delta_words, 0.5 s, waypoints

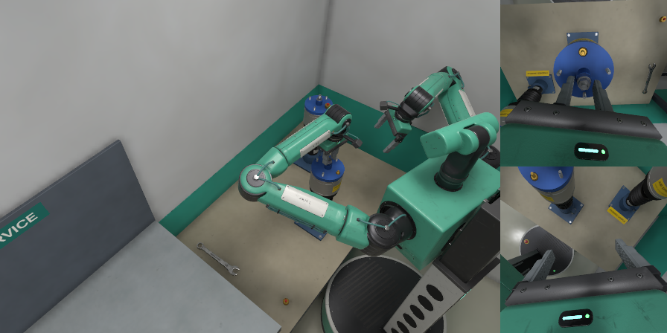R 469 992 982, -33 94 9, -8 -12 99, 110. L 265 1036 920, -1 100 -1, -79 -1 -61, 34. Base. Camera 2091, -3 76 65, 100 4 0

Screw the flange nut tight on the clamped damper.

R right 0 L up 1 ccw 64 B500500500
